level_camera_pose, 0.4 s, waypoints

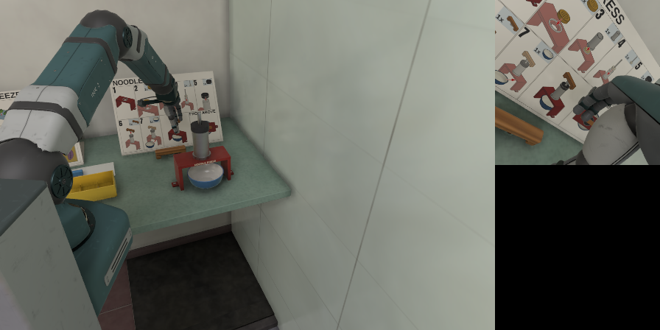R -254 548 1130, 13 99 7, -8 -6 100, 71, tips 15 4 124, 21 89 126, 4 90 125. Base. Camera 1525, 1 54 84, 100 -2 0
R437637532513599507492494600071t500500500i500500500m500500500 B500500500

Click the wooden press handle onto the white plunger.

R432653538528596510469500595070
